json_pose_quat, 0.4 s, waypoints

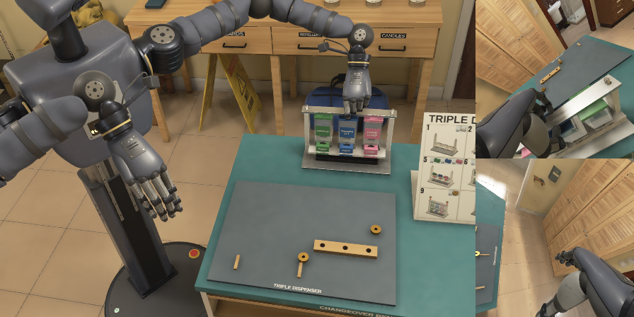R 484 -58 445, 0 0 -100, 100 0 0, 96, tips 15 -12 123, 21 106 124, 4 106 125, -13 107 122, -28 104 102. L 394 601 183, -1 0 -100, -61 79 1, 13, tips 17 -28 106, 17 -67 107, 6 -45 62, -10 -42 56, -22 -42 51. Base. Camera 1115 -274 1123, -60 39 -70, 63 77 -12
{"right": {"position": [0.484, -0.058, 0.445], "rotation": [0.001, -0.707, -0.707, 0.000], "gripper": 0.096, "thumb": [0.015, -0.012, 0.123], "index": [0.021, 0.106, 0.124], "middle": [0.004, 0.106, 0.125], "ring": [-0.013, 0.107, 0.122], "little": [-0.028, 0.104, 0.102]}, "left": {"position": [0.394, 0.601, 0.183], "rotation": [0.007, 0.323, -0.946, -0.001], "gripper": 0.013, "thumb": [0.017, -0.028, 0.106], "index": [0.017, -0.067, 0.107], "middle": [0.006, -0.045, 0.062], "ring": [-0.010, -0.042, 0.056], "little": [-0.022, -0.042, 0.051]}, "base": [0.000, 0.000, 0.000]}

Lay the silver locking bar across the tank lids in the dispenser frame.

{"right": {"position": [0.484, -0.058, 0.446]}, "left": {"position": [0.393, 0.601, 0.184], "rotation": [0.013, 0.324, -0.946, -0.004], "gripper": 0.015, "thumb": [0.017, -0.026, 0.106], "index": [0.018, -0.069, 0.107], "middle": [0.007, -0.045, 0.063], "little": [-0.021, -0.041, 0.051]}}
